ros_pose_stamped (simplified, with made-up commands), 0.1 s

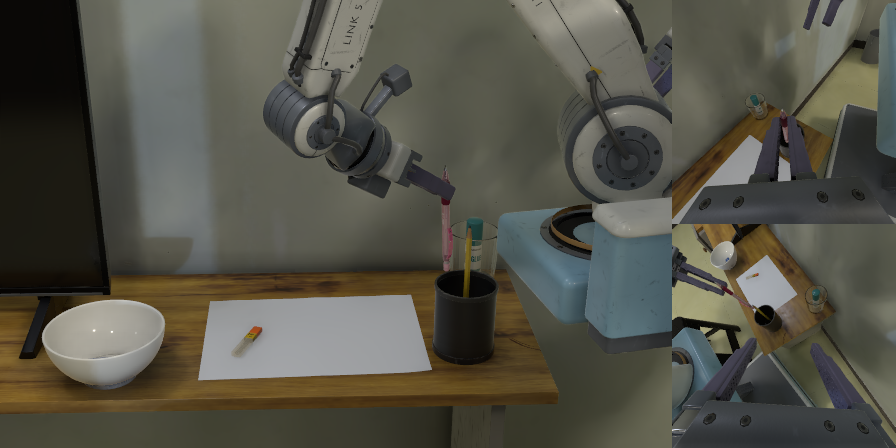R 517 52 760, 18 55 -82, 67 -67 -31, 80. L 486 294 709, 42 -73 -54, -87 -48 -3, 10. Camera -485 627 1105, 90 -19 -40, -21 -98 -1
right_pose: {position: {x: 0.5175, y: 0.0517, z: 0.7601}, orientation: {x: -0.896, y: -0.324, z: -0.185, w: 0.240}}
right_gripper: {position: 0.0800}
left_pose: {position: {x: 0.4863, y: 0.2940, z: 0.7095}, orientation: {x: 0.752, y: -0.450, z: 0.421, w: 0.235}}
left_gripper: {position: 0.0098}

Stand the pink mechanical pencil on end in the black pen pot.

right_pose: {position: {x: 0.5175, y: 0.0516, z: 0.7602}, orientation: {x: -0.896, y: -0.324, z: -0.185, w: 0.240}}
left_pose: {position: {x: 0.4841, y: 0.2869, z: 0.6982}, orientation: {x: 0.751, y: -0.435, z: 0.428, w: 0.252}}
left_gripper: {position: 0.0071}
